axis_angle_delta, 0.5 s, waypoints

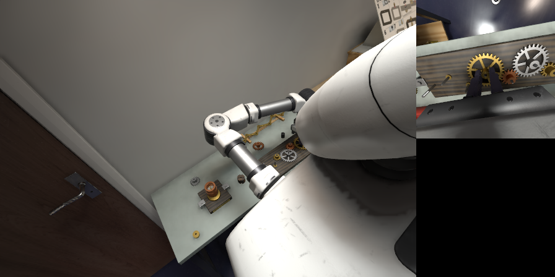R 491 -355 45, -1 0 -100, 0 100 0, 17. Base. Camera 148 202 746, 68 -26 -68, -56 -79 -26

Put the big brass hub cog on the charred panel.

position: 0.0 0.0 -0.2; rotation: -0.08 -0.85 0.52 0.1; gripper: 2.9
